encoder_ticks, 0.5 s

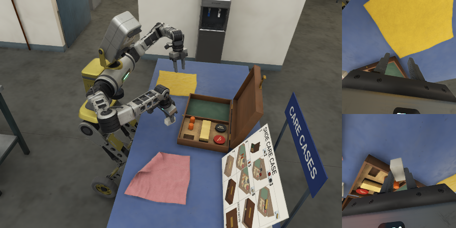R joints 116 52 -103 117 105 -73 8, 413 -145 100, 16 24 -96, -82 57 0, 28. L joints 123 68 -95 121 110 -94 21, 363 247 162, 16 -11 -98, 56 83 0, 50. Torso joints 280. Base. Camera 663 -1137 1037, -18 73 -66, 96 27 3
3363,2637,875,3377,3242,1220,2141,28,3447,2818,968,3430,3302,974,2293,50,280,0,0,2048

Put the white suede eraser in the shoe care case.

3395,2575,835,3293,3188,1209,2439,19,3447,2819,968,3430,3302,975,2292,50,280,0,0,2048
